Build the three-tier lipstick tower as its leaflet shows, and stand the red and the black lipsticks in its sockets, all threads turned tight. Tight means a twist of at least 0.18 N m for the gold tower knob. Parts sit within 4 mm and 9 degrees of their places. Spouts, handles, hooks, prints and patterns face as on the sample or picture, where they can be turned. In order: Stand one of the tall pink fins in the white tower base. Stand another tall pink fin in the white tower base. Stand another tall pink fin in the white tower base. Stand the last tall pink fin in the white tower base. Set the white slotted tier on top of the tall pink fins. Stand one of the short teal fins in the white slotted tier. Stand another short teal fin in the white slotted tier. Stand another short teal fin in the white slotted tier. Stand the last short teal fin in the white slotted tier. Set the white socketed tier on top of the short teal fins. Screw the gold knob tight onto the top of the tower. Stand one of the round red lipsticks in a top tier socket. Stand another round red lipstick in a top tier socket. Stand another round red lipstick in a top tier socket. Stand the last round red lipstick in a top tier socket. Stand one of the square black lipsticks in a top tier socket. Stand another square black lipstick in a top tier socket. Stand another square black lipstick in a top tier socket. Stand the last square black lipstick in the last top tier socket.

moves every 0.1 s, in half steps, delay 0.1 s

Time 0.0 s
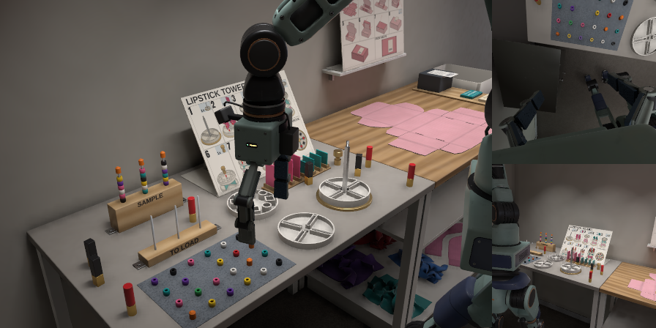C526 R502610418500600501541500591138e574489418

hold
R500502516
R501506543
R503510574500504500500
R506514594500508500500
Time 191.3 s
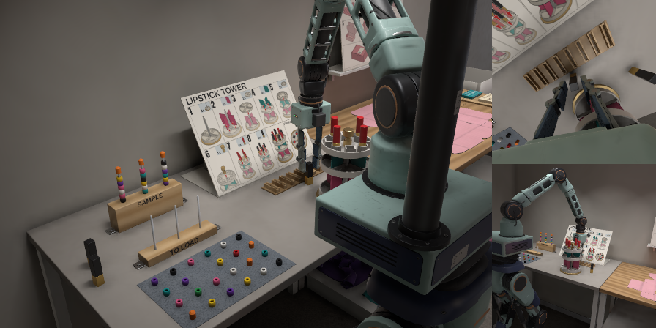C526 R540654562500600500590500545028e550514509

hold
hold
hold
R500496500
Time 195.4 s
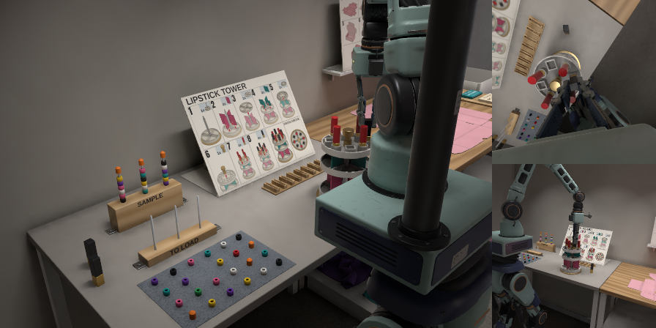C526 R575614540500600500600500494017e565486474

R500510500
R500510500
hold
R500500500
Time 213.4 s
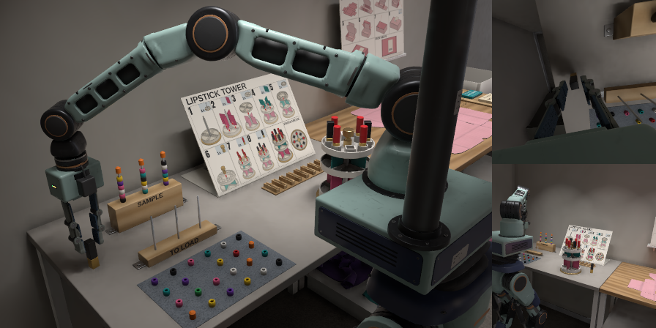C526 R406654469500600500564500577034e483543462

hold
R500500500500500500466
hold
hold
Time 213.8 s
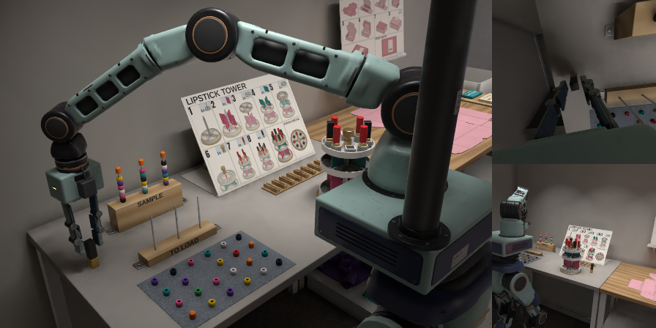C526 R405654469500600500564500577024e483543462

hold
hold
hold
R502496499
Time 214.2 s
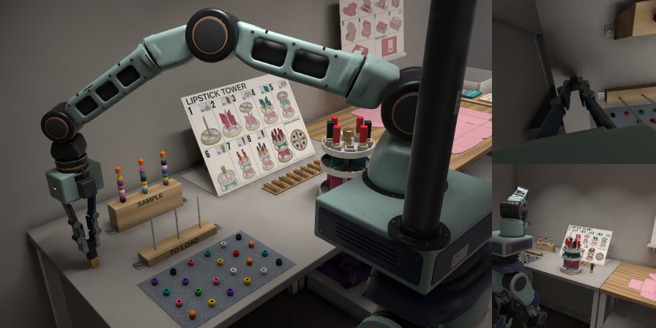C526 R405654469500600500564500577017e483543462

R502478499e506486507
R507454502
R524430512500496500500
R544418517498494501500
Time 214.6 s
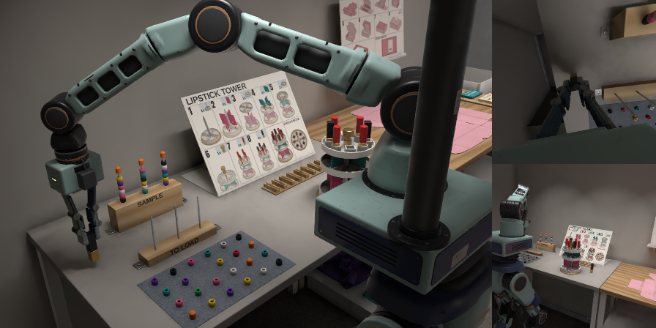C526 R408645470500600500563500578017e487535464

R562418525500492500500
R576426529499490498500
R583434534499488498500
R586442535499488498500
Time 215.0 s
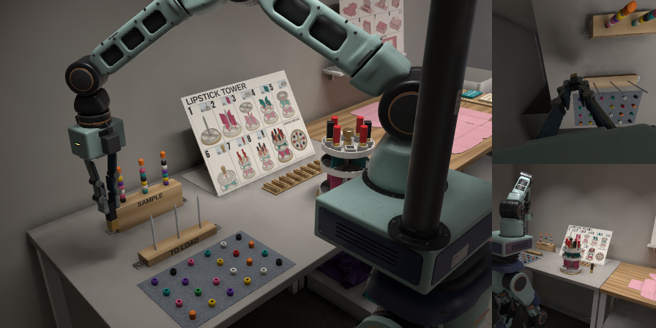C526 R423629475499600500557501582017e500515468

R590446536499488498500
R593450538499488496500
R593452539499488496500
R593456538499490498500
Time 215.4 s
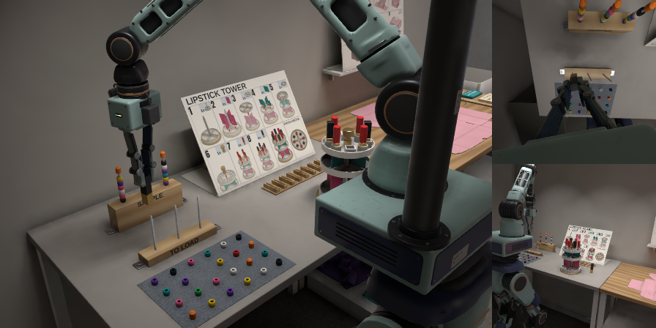C526 R443618483499600500550501587017e517500470

R595458539501490498500
R593460538501488498500
R593462538499488498500
R595464539499488498500
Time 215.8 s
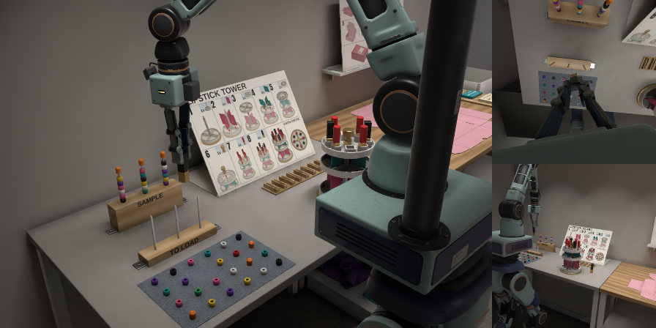C526 R464609491499600500542500591017e534490467

R596466541499488498500
R598466540499488498500
R600468540499490498500
R595472539499490498500
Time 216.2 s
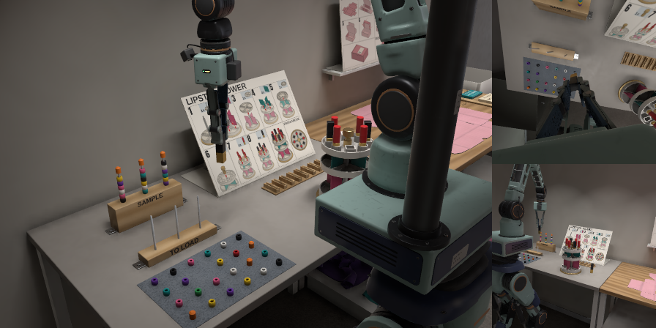C526 R485601499499600500534500594017e549483460

R595474539499488498500
R598474540499488498500
R600474542501488498500
R598476540501490498500
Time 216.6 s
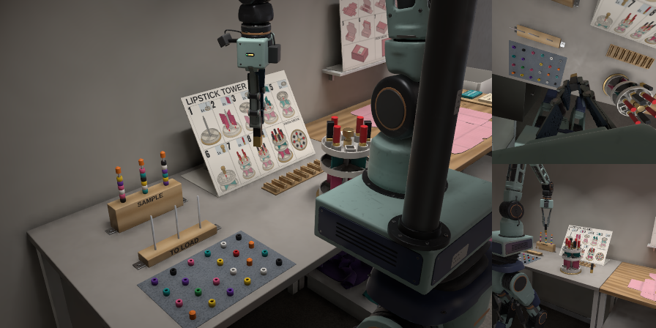C526 R506595508499600500526500597017e559480452

R598480540499490498500
R600480542499488498500
R598484540499488498500
R602486541501488498500
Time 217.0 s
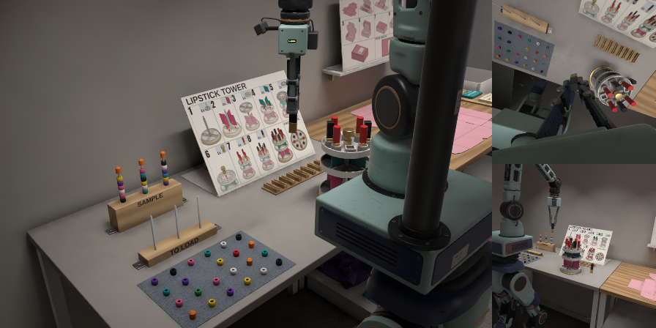C526 R528591516499600499518501598017e563479446

R602492541501488498500
R600496542501490498500
R596506543499490498500
R596520541500490500500
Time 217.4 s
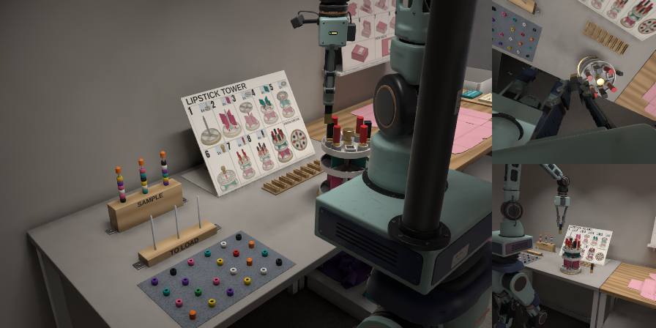C526 R551591524499600500510501600017e565479448

R572548531502494499500
R544572519
R519576509
R505562503
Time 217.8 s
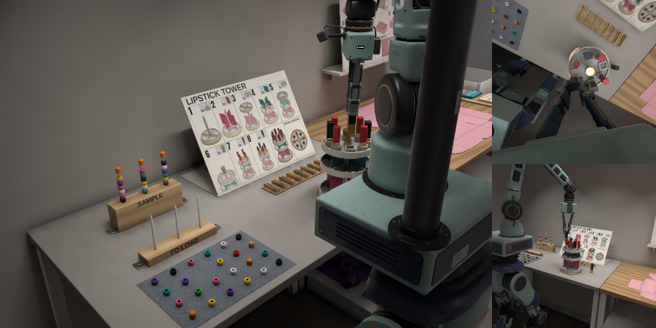C526 R562604529499600500507500600017e565481458

R500534500
hold
hold
hold
hold
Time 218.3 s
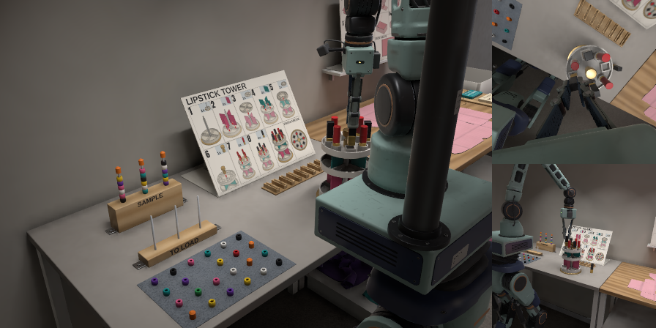C526 R562608529500600500507500600017e565481461

R498502499
R497504497
R497506497
R498508499
R498510501
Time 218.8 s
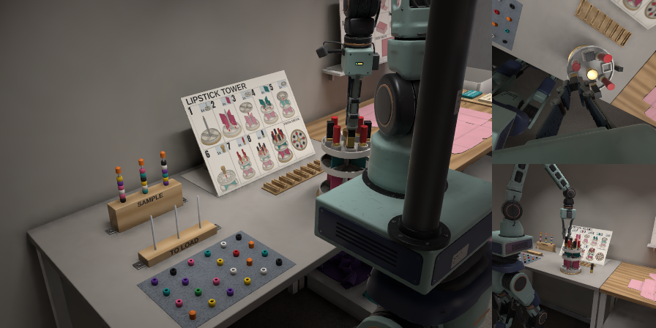C526 R561609528500600500507500600017e565481461

R500510500
R500510500
R500510500
R501510502
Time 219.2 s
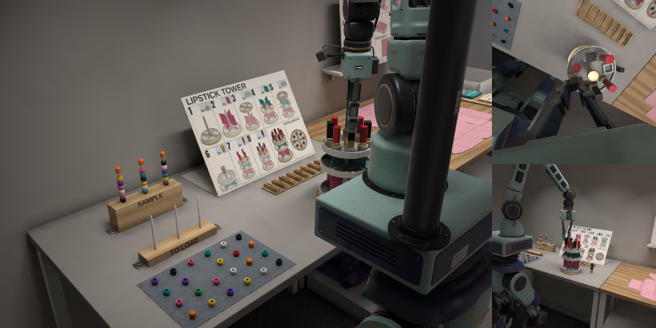C526 R561612528500600500507500600017e565482463

R500510500
R500510500
R500512500
R500512500
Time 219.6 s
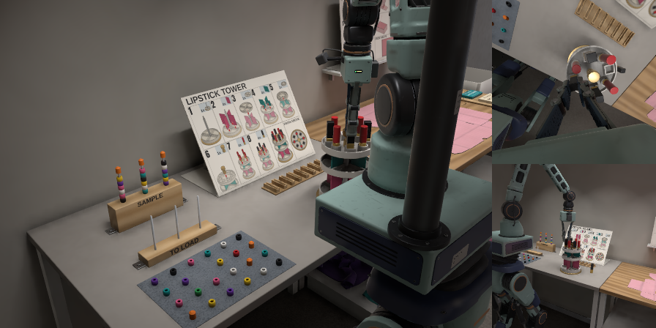C526 R561614528500600500507500600017e564482465

R500510500
R500500500
hold
hold
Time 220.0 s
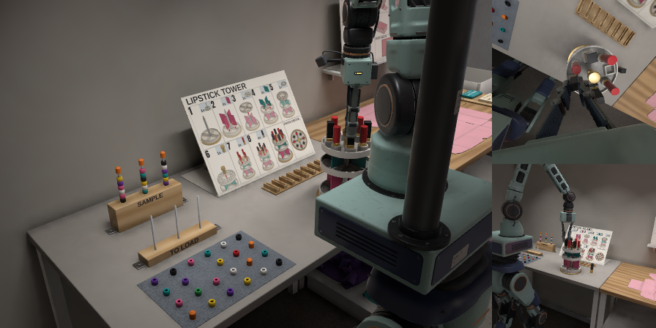C526 R561614528500600500507500600017e564482465

hold
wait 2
R500500500500500500513
hold
hold
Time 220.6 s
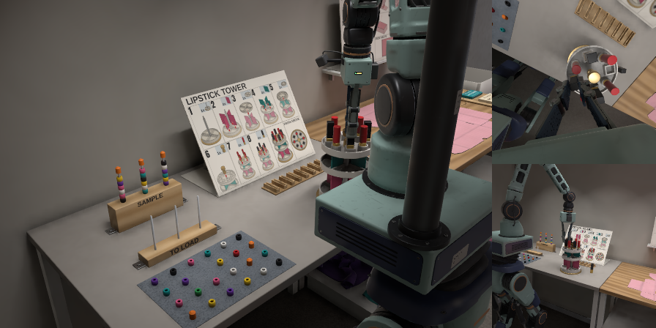C526 R561614528500600500507500600030e564482465

hold
R500496500
R500476500
R501454504
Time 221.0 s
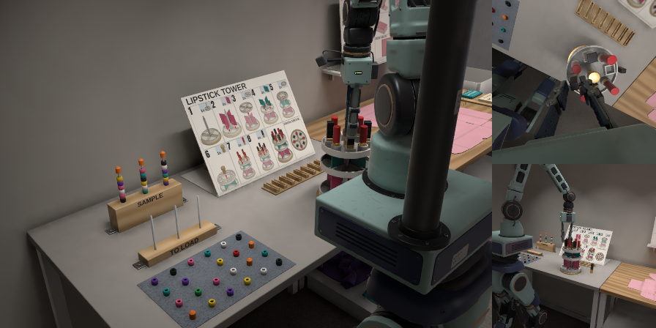C526 R561612528500600500507500600030e565482463

R507436519500502500500
R515430540500506500500
R526450568500510500500
R534476588498512501504
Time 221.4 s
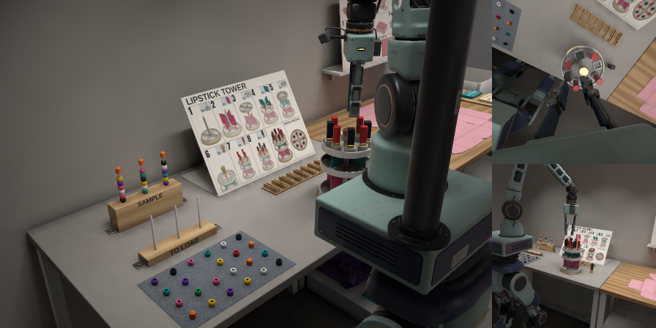C526 R565599537500600501511499599030e565482462

R536504598498514501500
R536522598500514500500
R534542590502514499500
R533558584502514499500
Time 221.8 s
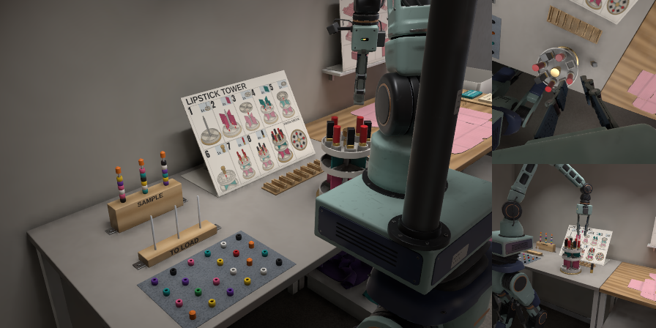C526 R573603557500600499521501598034e566489481

R528574573502514499500
R525584564502512499500
R519592549502512499500
R514600538502514499500
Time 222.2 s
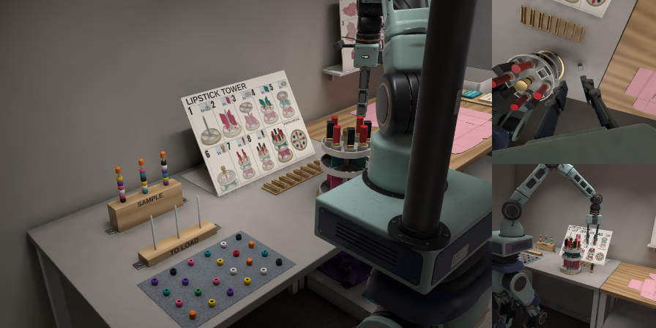C526 R579620571500600499530501595034e568501499

R509602525502512499500
R506602513502510499500
R502586506
R499564502502502499500
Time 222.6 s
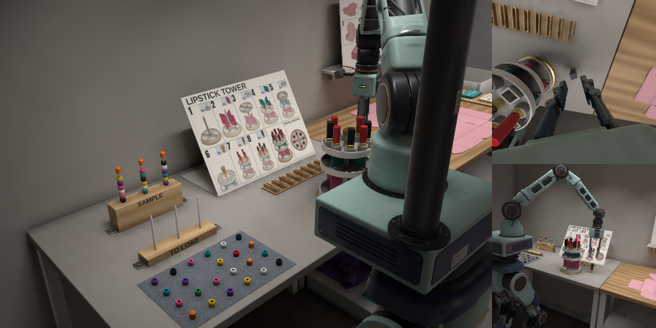C526 R580641574500600499537501593034e569512510

R498534501
hold
hold
hold
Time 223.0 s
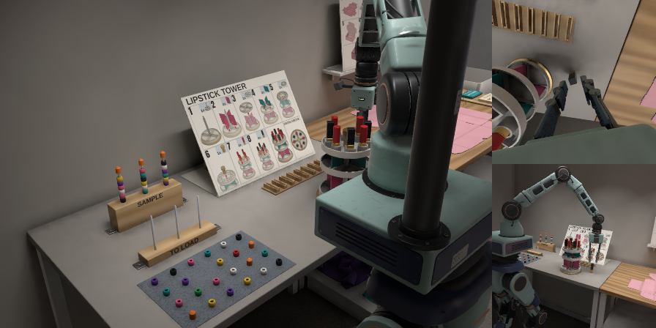C526 R580646574500600500537500593034e569514512

R499516496500490500500
R498532492500482500500
R498540494500488500500
R499538498
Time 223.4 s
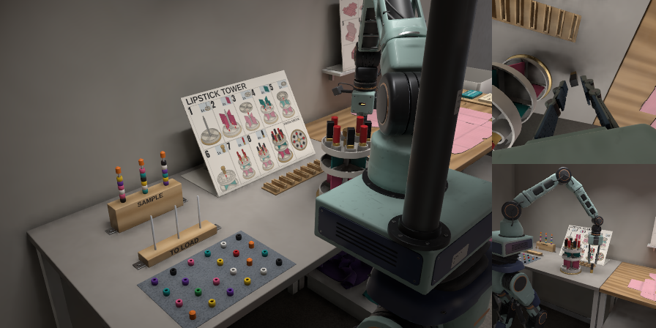C526 R580651573500600499529501596034e570517514

R500524500
hold
hold
R500498500502500499466
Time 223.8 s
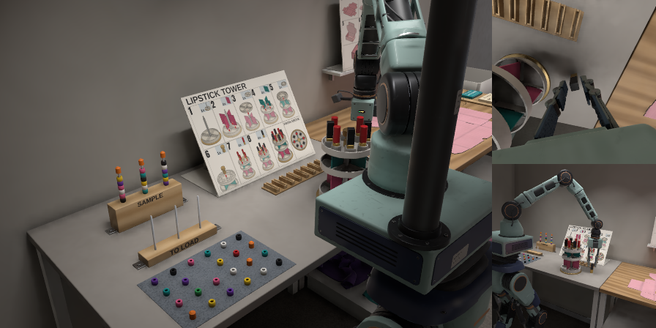C526 R580654573500600500529500596034e570518515

hold
hold
hold
hold
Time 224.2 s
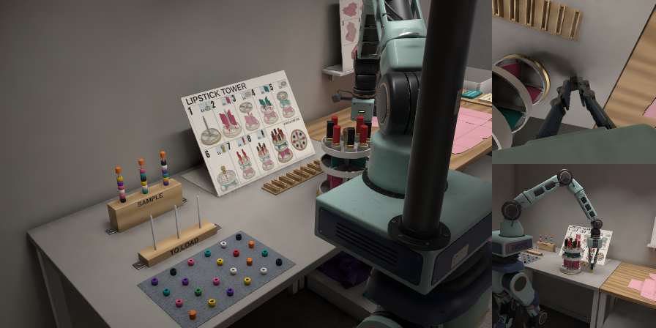C526 R580654573500600500529500596017e570518515

hold
R500498500
R500480500
R500456500
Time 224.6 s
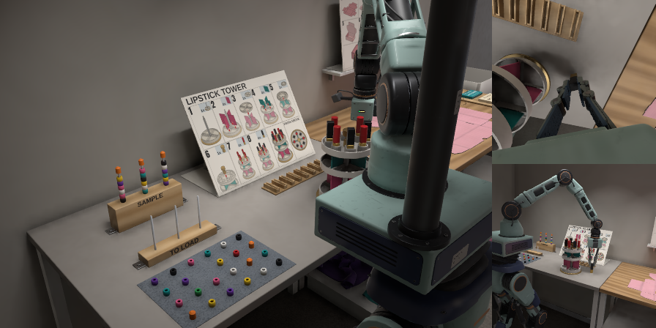C526 R580653573500600500529500596017e570517514

R499428498498496501500
R497406497498492501500
R496398493500490500500
R491396488500488500500
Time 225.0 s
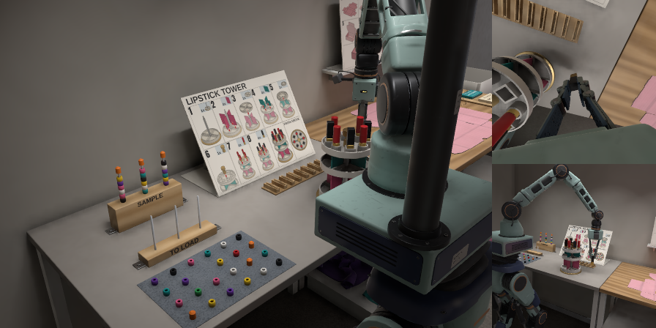C526 R579634573500600501525499597017e569507505

R484396479498488501500
R480400470498488501500
R473410460498488501500
R463418448498486501500
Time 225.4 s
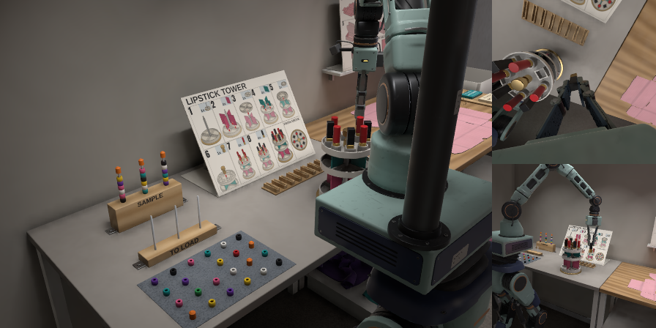C526 R575612567500600501516500599017e568495492

R452440436498486501500
R449466431500488500500
R459500447498492501500
R478526471
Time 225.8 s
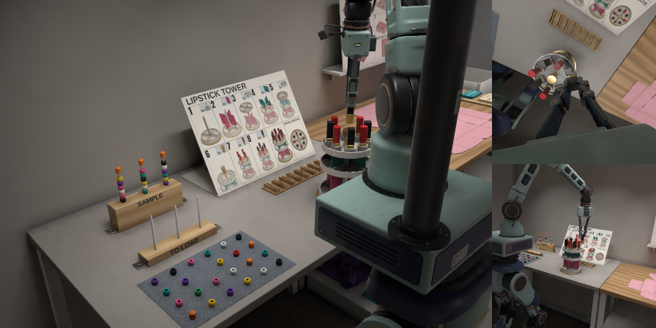C526 R564604553500600501507499600017e565487478

R492526492498500501500
R498510499
hold
hold
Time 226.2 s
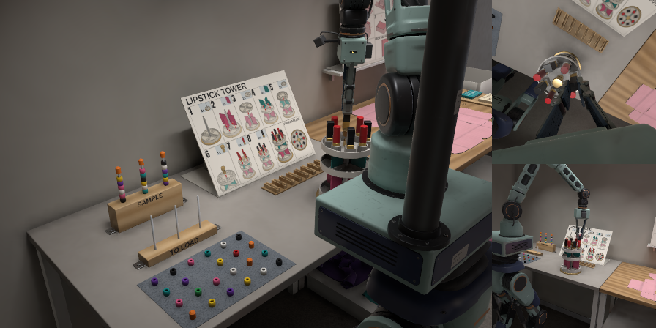C526 R563608552500600500507500600017e565488479

hold
R502504499
R504510499
R504512499
R500510500
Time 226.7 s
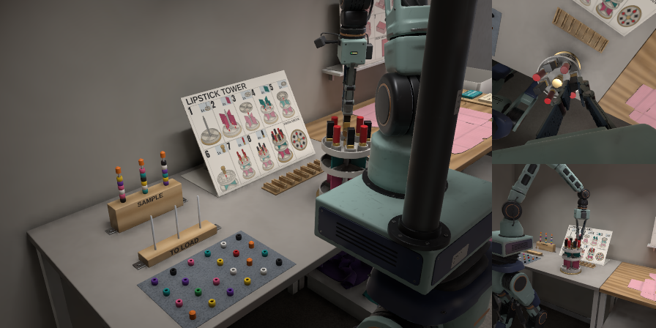C526 R564609552500600500507500600017e565488480

R500508500
R500510500
R500512500
R500510500
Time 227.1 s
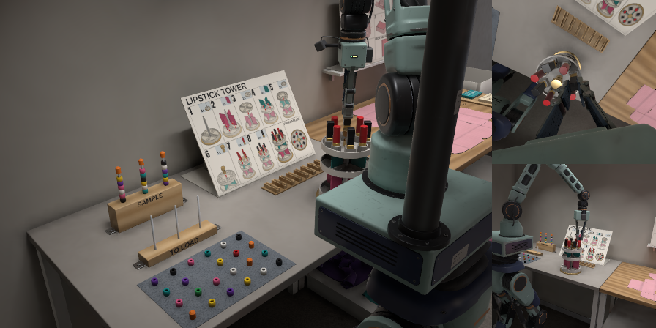C526 R564611552500600500507500600017e565489481

R500510500
R500510500
R500510500
R500510500
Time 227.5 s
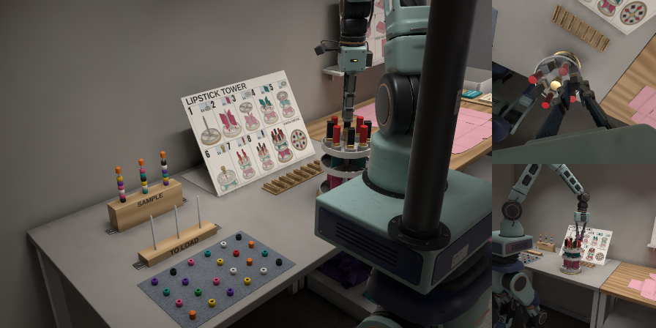C526 R564613552500600500507500600017e565489482

R500512500
R500512500
R500500500
hold
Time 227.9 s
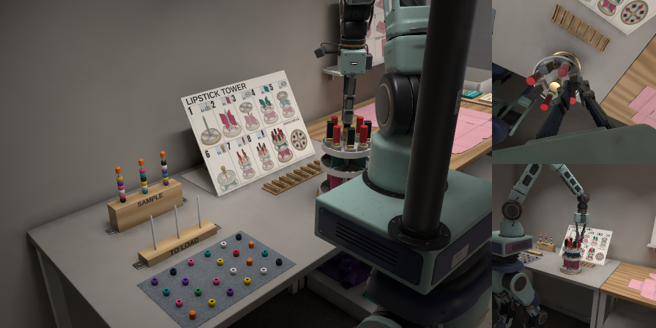C526 R564615552500600500507500600017e565490483

hold
hold
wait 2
R500500500500500500513
hold
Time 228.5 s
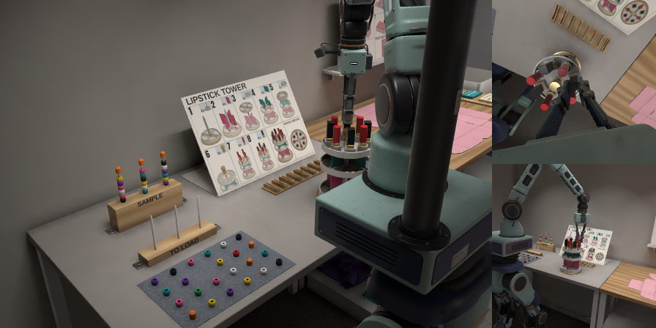C526 R564615552500600500507500600017e565490483

hold
hold
R500498500
R500482500
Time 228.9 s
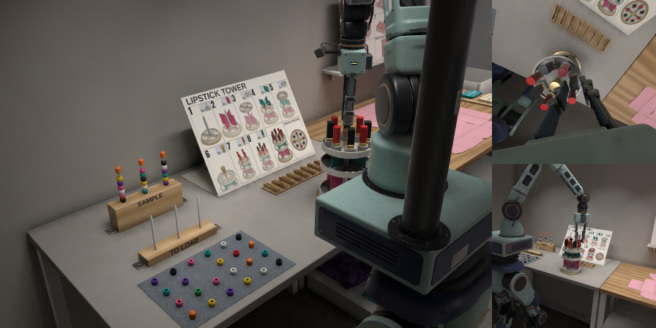C526 R564614552500600500507500600030e565490483

R499462498498500501520
R501446481
R502440462500500500529
R503440441
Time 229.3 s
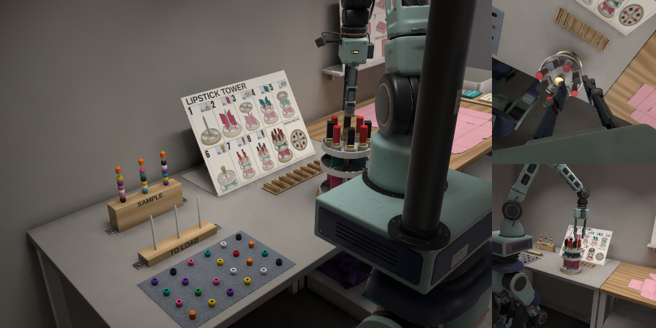C526 R564604548499600500507500600053e565486474

R502442431
R503456441
R502470454
R502486477
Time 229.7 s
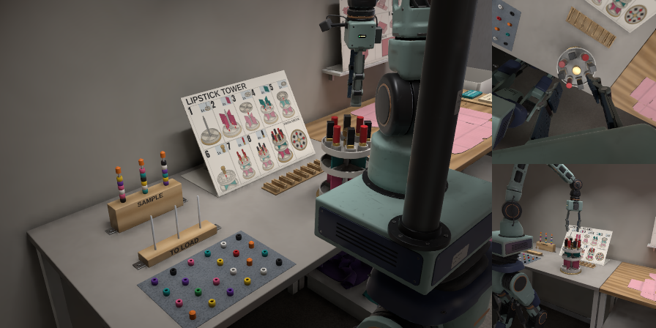C526 R564594536499600500507500600060e566481458

hold
R502500499
hold
R500500500
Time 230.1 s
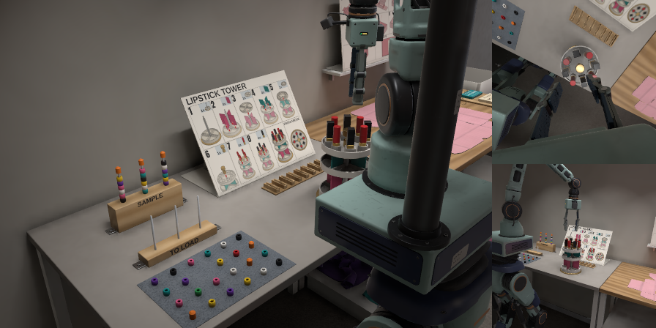C526 R564593535499600500507500600060e566481457

hold
hold
hold
hold
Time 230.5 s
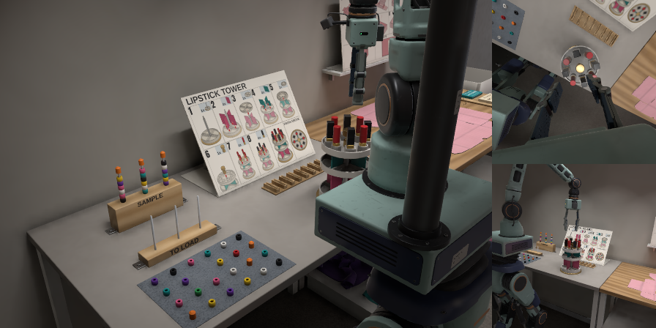C526 R564593535499600500507501600060e566481458

hold
hold
hold
hold
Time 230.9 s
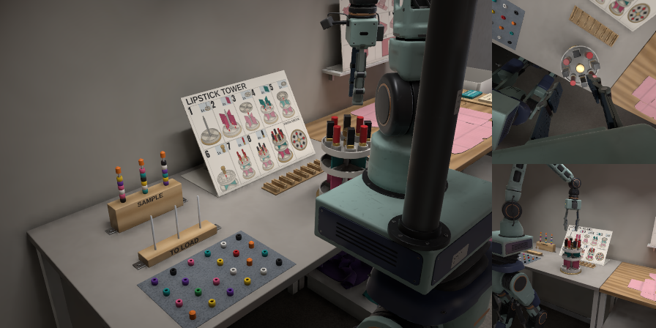C526 R564593535499600500507501600060e566481458

done
